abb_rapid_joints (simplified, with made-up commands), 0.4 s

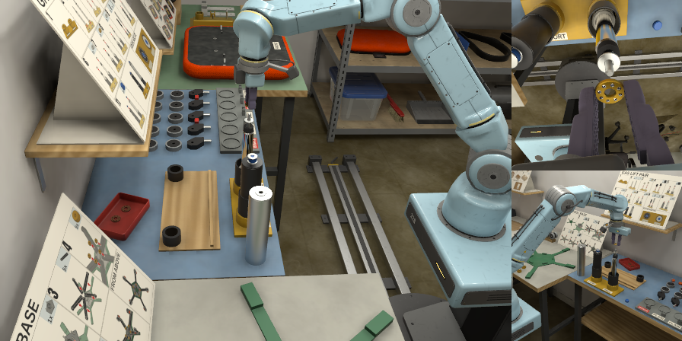R joints 30 36 25 73 -40 88 -40, 618 -164 286, 0 1 -100, 13 -99 -1, 22. Torso joints 470. Camera 740 858 848, -11 -80 -59, -99 10 6
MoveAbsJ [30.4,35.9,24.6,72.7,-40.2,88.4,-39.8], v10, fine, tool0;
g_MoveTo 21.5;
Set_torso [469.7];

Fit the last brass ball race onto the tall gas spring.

MoveAbsJ [30.8,36.1,24.6,74.7,-39.4,85.6,-38.5], v40, fine, tool0;
g_MoveTo 16.8;
